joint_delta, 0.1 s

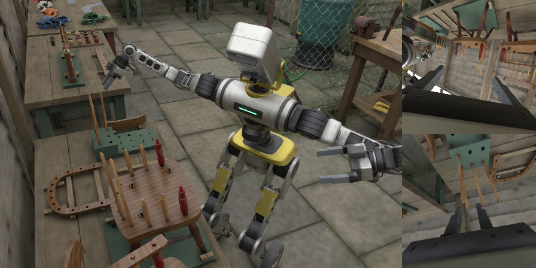R joints 127 129 -84 88 75 -85 -16, 170 -736 352, 55 -33 -77, 51 86 0, 33. L joints 130 122 -94 122 148 -84 -48, 253 328 474, 38 -86 -34, 91 41 0, 110. Torso joints 312. Base. Camera 1049 451 1089, -67 -47 -58, -59 81 3

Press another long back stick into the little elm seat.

R503508484475498525472500
